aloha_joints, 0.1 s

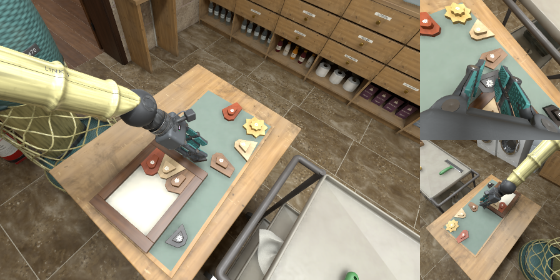R joints 133 20 29 109 -114 -21 -96, 836 -81 106, 58 21 -79, 35 -94 0, 31. Torso joints 594. Camera 944 -376 676, -13 51 -85, 93 36 7
[2.314, 0.355, 0.509, 1.908, -1.986, -0.370, -1.683, 0.28, 0.594]

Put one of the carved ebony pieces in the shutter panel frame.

[2.301, 0.380, 0.538, 1.929, -2.018, -0.509, -1.537, 0.19, 0.596]
